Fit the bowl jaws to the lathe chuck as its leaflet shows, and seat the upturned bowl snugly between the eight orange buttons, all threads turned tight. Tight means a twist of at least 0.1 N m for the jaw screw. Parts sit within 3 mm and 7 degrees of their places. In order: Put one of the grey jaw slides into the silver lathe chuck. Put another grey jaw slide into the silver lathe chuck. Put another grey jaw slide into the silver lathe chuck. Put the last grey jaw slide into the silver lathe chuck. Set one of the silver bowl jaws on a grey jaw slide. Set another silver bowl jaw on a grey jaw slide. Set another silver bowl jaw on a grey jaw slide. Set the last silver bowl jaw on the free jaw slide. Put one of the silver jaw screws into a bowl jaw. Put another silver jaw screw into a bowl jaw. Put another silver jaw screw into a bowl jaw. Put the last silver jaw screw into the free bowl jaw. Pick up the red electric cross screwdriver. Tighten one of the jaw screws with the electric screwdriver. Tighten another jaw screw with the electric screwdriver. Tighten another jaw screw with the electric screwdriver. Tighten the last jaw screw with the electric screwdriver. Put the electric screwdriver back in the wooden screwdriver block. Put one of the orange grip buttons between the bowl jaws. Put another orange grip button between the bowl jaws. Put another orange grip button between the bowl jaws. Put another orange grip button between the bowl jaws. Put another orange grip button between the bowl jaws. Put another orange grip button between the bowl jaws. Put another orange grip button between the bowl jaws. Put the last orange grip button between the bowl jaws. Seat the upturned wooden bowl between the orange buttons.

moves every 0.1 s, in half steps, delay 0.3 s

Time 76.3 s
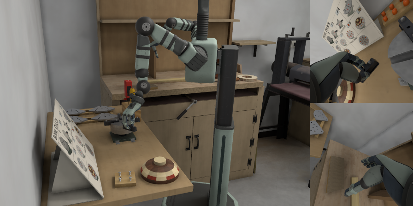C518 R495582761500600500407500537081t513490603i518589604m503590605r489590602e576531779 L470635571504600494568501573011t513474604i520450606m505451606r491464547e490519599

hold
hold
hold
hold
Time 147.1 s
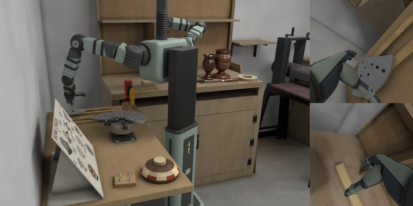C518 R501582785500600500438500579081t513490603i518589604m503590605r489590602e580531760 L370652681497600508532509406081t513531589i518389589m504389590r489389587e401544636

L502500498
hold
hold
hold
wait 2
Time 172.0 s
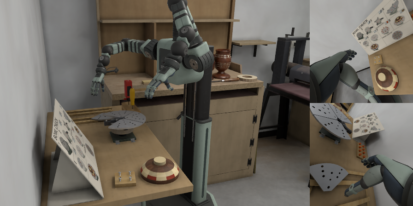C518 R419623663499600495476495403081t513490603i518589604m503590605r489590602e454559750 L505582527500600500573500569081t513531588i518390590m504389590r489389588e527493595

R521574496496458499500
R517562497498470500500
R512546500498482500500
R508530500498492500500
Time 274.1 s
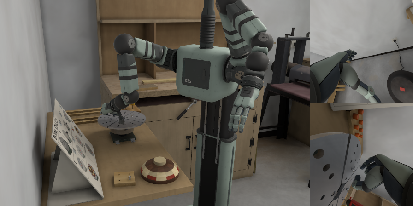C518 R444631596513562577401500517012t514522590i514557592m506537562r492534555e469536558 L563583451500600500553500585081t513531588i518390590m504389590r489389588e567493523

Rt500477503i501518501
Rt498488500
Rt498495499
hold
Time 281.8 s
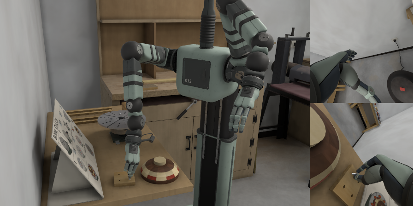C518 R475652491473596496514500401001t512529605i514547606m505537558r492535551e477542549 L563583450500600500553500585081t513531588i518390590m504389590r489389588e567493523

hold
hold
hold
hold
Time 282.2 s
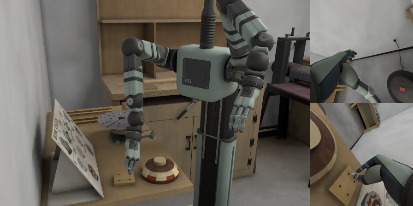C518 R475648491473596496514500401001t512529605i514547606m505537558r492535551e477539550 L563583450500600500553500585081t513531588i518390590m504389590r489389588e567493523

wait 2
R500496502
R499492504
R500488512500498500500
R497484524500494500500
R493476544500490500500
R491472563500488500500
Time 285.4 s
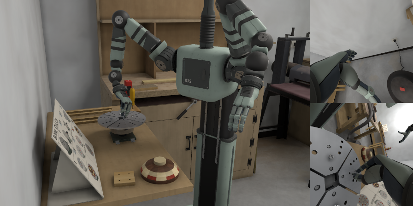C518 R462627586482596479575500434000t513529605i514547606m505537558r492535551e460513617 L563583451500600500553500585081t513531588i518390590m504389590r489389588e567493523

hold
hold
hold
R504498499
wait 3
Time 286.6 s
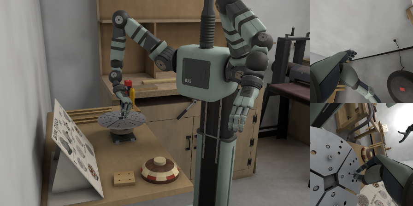C518 R463627585482596479575500434000t513529604i514547606m505537558r492535551e459513617 L563583451500600500553500585081t513531588i518390590m504389590r489389588e567493523

hold
hold
hold
hold
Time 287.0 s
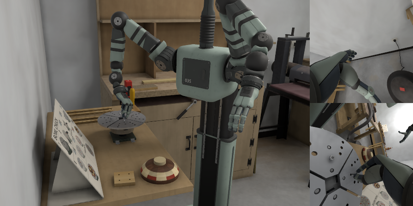C518 R463629585483596480575499434000t513529604i514547606m505537558r492535551e458514617 L563583451500600500553500585081t513531588i518390590m504389590r489389588e567493523

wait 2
R501498504
R501500506
hold
R502502500
R502502498
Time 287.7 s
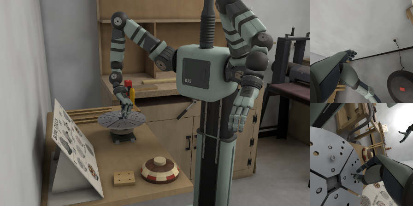C518 R463629586483596480575499434000t513529604i514547606m505537558r492535551e458514617 L563583451500600500553500585081t513531588i518390590m504389590r489389588e567493523

R503502496
R503502496
R503502496
hold
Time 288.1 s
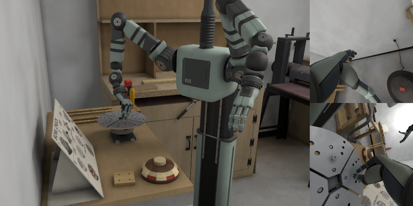C518 R463629586483596480575499434000t513529604i514547606m505537558r492535551e458515618 L563583451500600500553500585081t513531588i518390590m504389590r489389588e567493523

R502500498
R502502498
hold
hold
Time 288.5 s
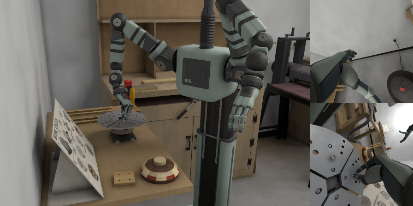C518 R463630585483596480575499434000t513529604i514547606m505537558r492535551e457516617 L563583451500600500553500585081t513531588i518390590m504389590r489389588e567493523

hold
Rt500501500
Rt500498501i500501501m500500505r500499505
Rt500501501i500499500
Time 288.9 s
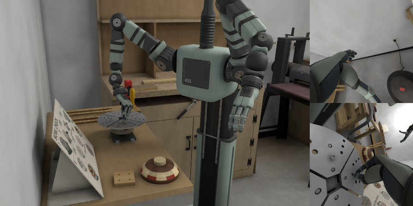C518 R463630585483596480575499434000t513533603i514543605m505537558r492535551e457516617 L563583451500600500553500585081t513531588i518390590m504389590r489389588e567493523

Rt500502501
Rt500504501i500498500r500500501
R504496503t500504500i500499500
R504492503t500505498i501495499m500500499r500500499
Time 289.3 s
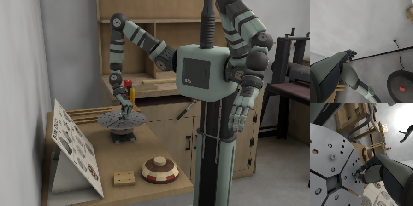C518 R463630585483596480575499434000t513532604i514543605m505536562r492534555e457516617 L563583451500600500553500585081t513531588i518390590m504389590r489389588e567493523

R504490503t500506498i501494498m500500497r500500498
R504488501r500500498
R502490500t500507498i500495498m500500497r500500498
Ri501495498m500500498r500500498
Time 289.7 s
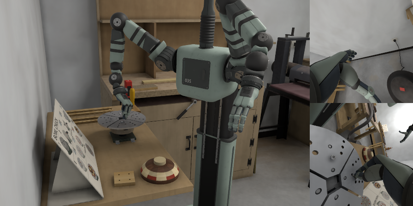C518 R463629585483596480575499434000t513534605i514542605m505537562r492534555e458515617 L563583451500600500553500585081t513531588i518390590m504389590r489389588e567493523

Rm500500498
Rr500501498
Rt501505498
hold
hold
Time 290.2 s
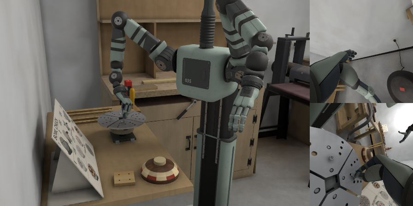C518 R463628585483596480575499434000t512535605i514543605m505537558r492534552e459514617 L563583451500600500553500585081t513531588i518390590m504389590r489389588e567493523

Ri501495498
hold
Rt500504498
Ri500496499
Rt500502499i500500501
Rt499490502i498515503m500500501
Rt499473503i498528502m500500502r500499502
Rt500464501i498538499m500500504r500499503
Rt501465498i500533496m500500504r500499504
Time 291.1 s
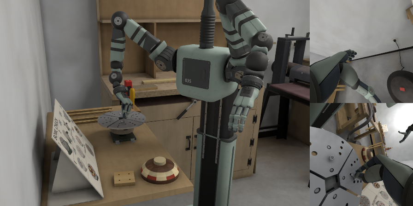C518 R463628585483596480575499434000t512534604i514544606m505537558r492535551e459514617 L563583451500600500553500585081t513531588i518390590m504389590r489389588e567493523

Rt501476496m500500502
Ri500512497m500500501
hold
hold
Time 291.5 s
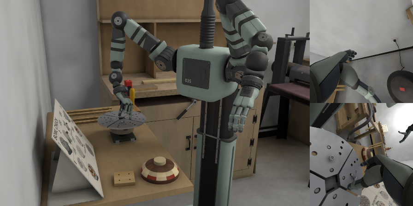C518 R463628585483596480575499434048t512498605i513581606m505536562r492534554e459514617 L563583451500600500553500585081t513531588i518390590m504389590r489389588e567493523

R502496500
R502494500
R500492500505500497500
R498490498512498490500t500502501i500498501
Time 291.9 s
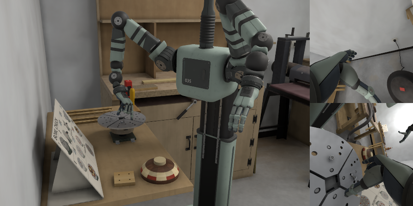C518 R463628585483596480575499434061t512489603i513589604m505536562r492534555e459514617 L563583451500600500553500585081t513531588i518390590m504389590r489389588e567493523

R493492496522496482500t500505501i500495501
R487496493530494475500t500507501i500494501
R482500490539494467500t500508499i500492498
R480504490549492461500t500510495i500492494
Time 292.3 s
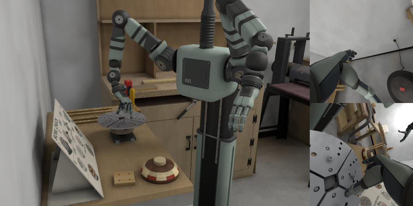C518 R463626585488598486576499434060t512490603i513588604m505536562r492534555e460512615 L563582451500600500553500585081t513531588i518390590m504389590r489389588e567493523

R479506492553492460500t500508494i500490490
R479508492551492461500i500491489
R483508492546492467500i500491492
R487508493538494473500i501491496
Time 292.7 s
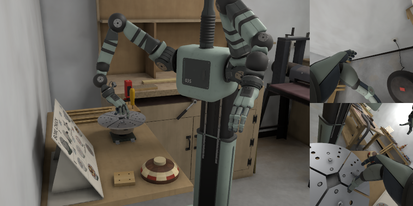C518 R458627584518595524579500439038t513505603i513575599m505536562r492534555e455519599 L563583451500600500553500585081t513531588i518390590m504389590r489389588e567493523

R493506496526496483500t499490496i501490499
R498502500514498491500t500487500i501495500
R502500500507500495500t500487503i501495500
Rt500497502i500499499
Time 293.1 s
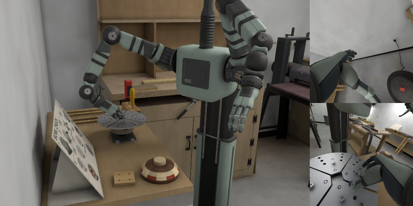C518 R455628583534580549582500443032t513506602i513565592m505536562r492534555e451530593 L563583451500600500553500585081t513531588i518390590m504389590r489389588e567493523

Rt500510497i500498499m500500498r500500498
Rt500505499i500498500m500500501r500500501
Rt499504495m500500501r500500501
Rt499504492m500500501r500500501
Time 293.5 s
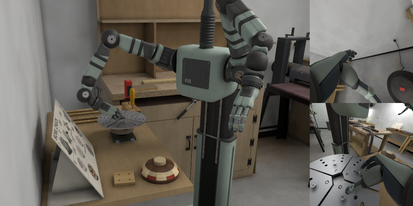C518 R455629584537577553582500443038t513497604i514559591m505537562r492534555e449533591 L563582451500600500553500585081t513531588i518390590m504389590r489389588e567493523

Rt500508489i500499500
Rt500510490
Rt501510494
Rt501510497
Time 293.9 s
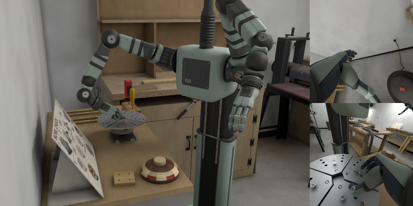C518 R455629583537577553582500443029t513506596i514557591m505536562r492534556e449533591 L563583451500600500553500585081t513531588i518390590m504389590r489389588e567493523

Rt501510499
Rt500500499i500498500m500500499r500500499
Rt500498500i501497499m500500498r500500498
Rt500500501i500500501m500500501r499500500
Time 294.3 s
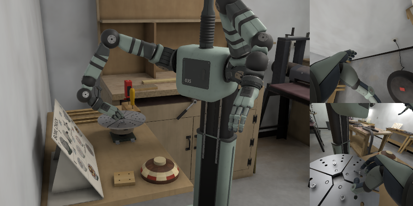C518 R455629583537577553582500443017t514518590i514557591m505536562r492534556e449533591 L563583451500600500553500585081t513531588i518390590m504389590r489389588e567493523

Rt500502500i500501500m500500501r500500501
Rt501504500
R504500501t500501499i500499499
R508506502500502500500i500501500
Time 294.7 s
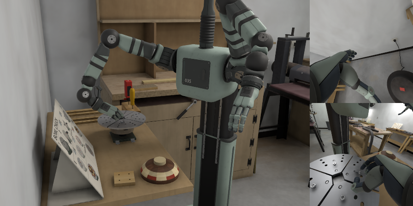C518 R455629583536577553582500443016t514517591i515556592m505536562r491534555e449533591 L563583451500600500553500585081t513531588i518390590m504389590r489389588e567493523

R514514501500504500500t500502500
R518520500500506500500i500498500m500500499r500500499
R521520498500506500500m500500498r500500498
R519518498500506500500t500500501i499501500m500500499r500500499
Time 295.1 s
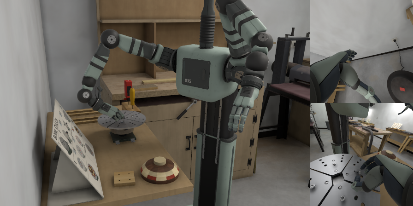C518 R456630584537577552581500442014t514520590i515557591m505536562r492534556e449534591 L563583451500600500553500585081t513531588i518390590m504389590r489389588e567493523

R515512499500506502500t501501500i500502500m500500501r500500501
R508506500
R504500501500500500500t500501500
hold
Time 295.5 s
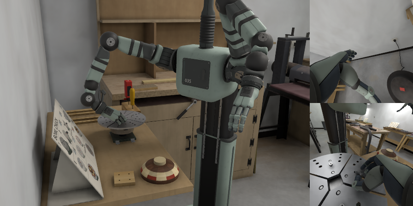C518 R460634583540576551579500439012t514521591i514556591m505536561r492534554e448536592 L563583451500600500553500585081t513531588i518390590m504389590r489389588e567493523

hold
R502500500
R502504502
R502506502
R502508500
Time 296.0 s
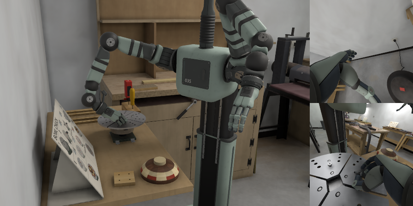C518 R460635583540576551579500438012t514522591i515557591m505536562r492534556e448537592 L563583451500600500553500585081t513531588i518390590m504389590r489389588e567493523

R504508501
hold
R502498500
Ri499500501
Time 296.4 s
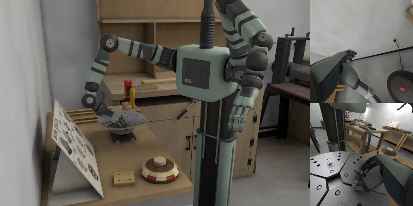C518 R460637583540576551579500438012t514522591i515557591m505536562r492534556e448538591 L563583451500600500553500585081t513531588i518390590m504389590r489389588e567493523

hold
hold
hold
hold
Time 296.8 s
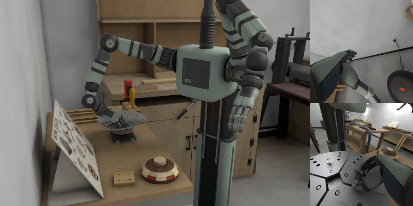C518 R460636583540577551579500438012t514522591i514557591m505536562r492534556e448538591 L563583451500600500553500585081t513531588i518390590m504389590r489389588e567493523

Rt500501500i500498500
Rt500505500i500495500
hold
Ri500495500
Ri500495500
Ri500495500
Rt500501500i500495500
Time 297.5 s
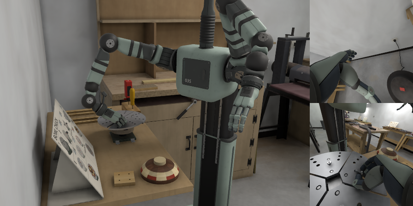C518 R460636583540577551579500438007t514526591i515553592m505536562r492534556e448538591 L563583451500600500553500585081t513531588i518390590m504389590r489389588e567493523

Rt500502500i500495500
Rt501504500i501495500
Rt500504499i500495499
Rt500505499i500497499
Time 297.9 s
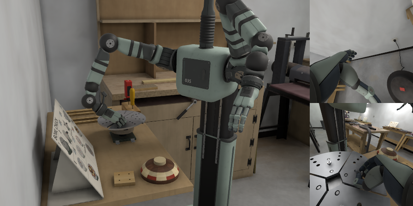C518 R460636583540577551579500438001t514528591i515547592m505536562r492534556e448538591 L563583451500600500553500585081t513531588i518390590m504389590r489389588e567493523

Rt500500499i500499499
Rt501502498i501497498m500500498r500500498
Rm500500497
Rt501503498r500500497
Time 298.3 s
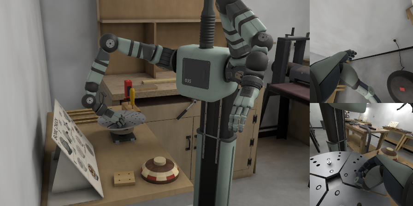C518 R460636583540577551579500438000t514531591i516544592m505536562r492534556e448538591 L563583451500600500553500585081t513531588i518390590m504389590r489389588e567493523

Rt500503499m500500497
Rt500502499i500498499r500500498
Rr500501498
hold
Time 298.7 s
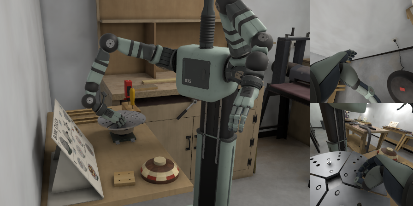C518 R460636583540577551579500438000t515530590i516543591m505536560r492534554e448538591 L563583451500600500553500585081t513531588i518390590m504389590r489389588e567493523

hold
R502494502
R502486502
R502476500
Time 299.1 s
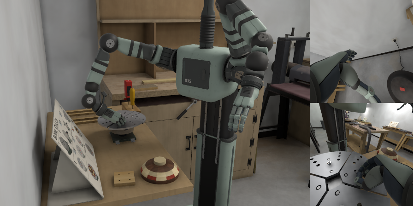C518 R460636583540577551579500438000t515530590i516543591m505536558r492534551e448538591 L563583451500600500553500585081t513531588i518390590m504389590r489389588e567493523

R504472501
R504472501
R502476500
R502486500
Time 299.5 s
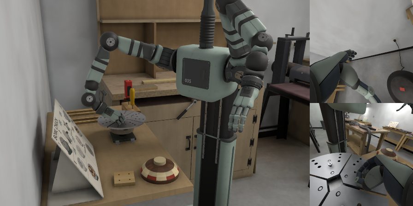C518 R460633583540577551579500438000t515531590i516543592m505536558r492535551e449534592 L563583451500600500553500585081t513531588i518390590m504389590r489389588e567493523

hold
hold
hold
hold
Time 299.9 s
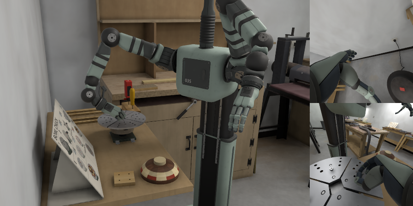C518 R460629583540577551579500438000t515531590i516543592m505536558r492535551e450532593 L563583451500600500553500585081t513531588i518390590m504389590r489389588e567493523

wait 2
R502496500
R502494500
R496490497498504502500
R488486489495510503500
R474484478493516507500
R459484469490524510500
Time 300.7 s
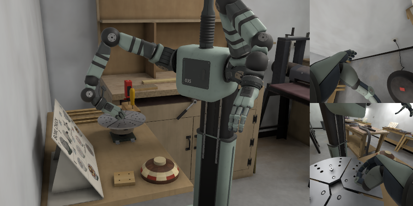C518 R460628583540577550578500438000t515531590i516543592m505536558r492535551e450531594 L563583451500600500553500585081t513531588i518390590m504389590r489389588e567493523

R447484459487532514500
R440484453487540516500
R441484451488542520500
R443484451487542522500
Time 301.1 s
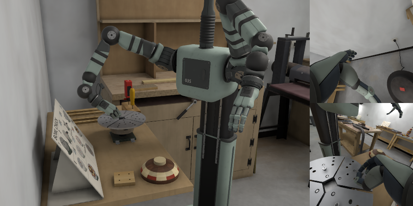C518 R454626578542581541570500429000t515531590i516543592m505536558r492535551e449531600 L563583451500600500553500585081t513531588i518390590m504389590r489389588e567493523

R447484452489542522500
R450484453491542523500
R456484456493542523500
R459484461495542525500
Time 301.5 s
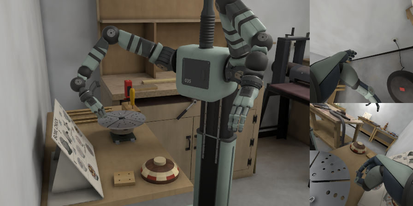C518 R440623566539590520545500411000t515531590i516543592m505536558r492535551e448531610 L563582451500600500553500585081t513531588i518390590m504389590r489389588e567493523

R464486466497542526500
R470486467499544524500
R475484470501542525500e514476501
R479484475503542525500e515474495
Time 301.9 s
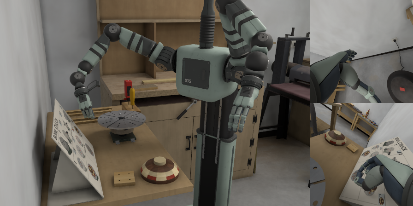C518 R428620556527596504513501401000t515531590i516543592m505536558r492535551e450527614 L563583451500600500553500585081t513531588i518390590m504389590r489389588e567493523

R482486480503542525500
R487486483505542524500
R495488487510542522500
R498492491512542523500
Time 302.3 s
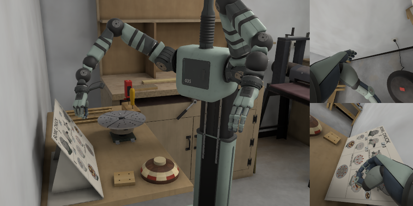C518 R421617549509600499480501402000t515531590i516543592m505536558r492535551e453521614 L563583451500600500553500585081t513531588i518390590m504389590r489389588e567494523

R503498496514544523500
R508504500514544521500
R513506505514542519500
R518508512517542516500
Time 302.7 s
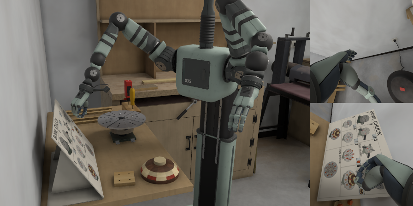C518 R418615546492600505449501414000t515531590i516543592m505536558r492535551e458514606 L563582451500600500553500585081t513531588i518390590m504389590r489389588e567493523

R525512517520542514500
R528514522520542514500
R533512527521542515500
R538512532522544513500t500502500i501497498m500500499
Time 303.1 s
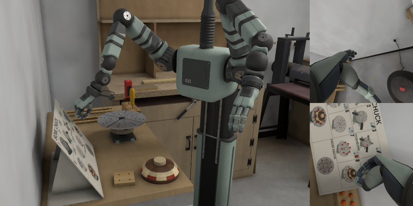C518 R420616548483596522424501435000t515531590i516543592m505536558r492535551e466511587 L563583451500600500553500585081t513531588i518390590m504389590r489389588e567493523

R543512537522544511500r500500499
R548514545523544507500
R553514550524544505500t500503499i500496498m500501499
R556514554524542503500
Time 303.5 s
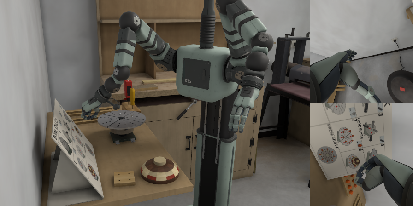C518 R428620555484588545406500467000t515531590i516543591m505536557r492535551e477516564 L563583450500600500553500585081t513531588i518390590m504389590r489389588e567493523

R559514559522542501500
R563514562523542499500e496536479
R565514562523540497500
R562512564521536496500
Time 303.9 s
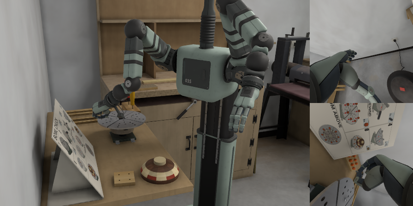C518 R439622565497579561400500495000t515531590i516543592m505537556r492535550e481522557 L563583450500600500553500585081t513531588i518390590m504389590r489389588e567493523

R554510556517530495500
R544508546513526495500
R532506533509518496500i500497498
R520504522507510497500t500502499
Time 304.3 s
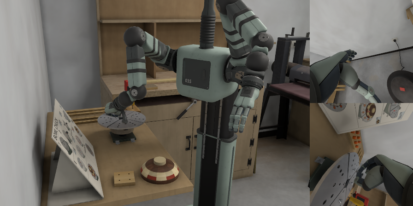C518 R454625579519568571403500526000t515531591i516543592m505537556r492535550e480529553 L563583450500600500553500585081t513531588i518390590m504389590r489389588e567493523

R510500512502506498500
Rm500500501
Rr500500501
hold
